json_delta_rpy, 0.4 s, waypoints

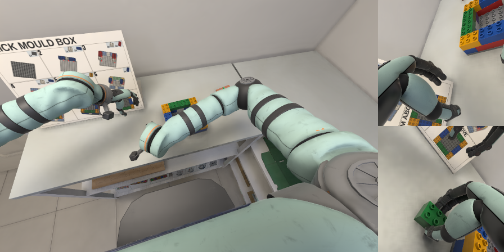R 390 34 19, 0 0 -100, 99 11 0, 29, tips 13 18 105, 20 59 105, 6 60 105. L 505 101 86, 0 0 -100, -70 71 0, 46, tips 13 -10 104, 20 -69 105, 6 -68 106. Base. Head -15 53. Camera 140 -19 530, 46 -16 -87, -26 -96 4

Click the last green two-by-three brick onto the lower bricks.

{"right": {"position": {"x": 2.7, "y": -4.2, "z": 35.6}, "rotation": {"roll": -0.6, "pitch": -0.3, "yaw": -0.5}, "grip": 0.13, "thumb": {"thumb_x": 3.1, "thumb_y": 31.6, "thumb_z": -12.2}, "index": {"index_x": -2.1, "index_y": -15.2, "index_z": -4.4}, "middle": {"middle_x": -1.0, "middle_y": -14.2, "middle_z": -5.4}}, "left": {"thumb": {"thumb_x": 0.2, "thumb_y": -0.1, "thumb_z": 0.0}, "index": {"index_x": 0.0, "index_y": -0.5, "index_z": 0.0}, "middle": {"middle_x": 0.0, "middle_y": -0.5, "middle_z": -0.5}}}
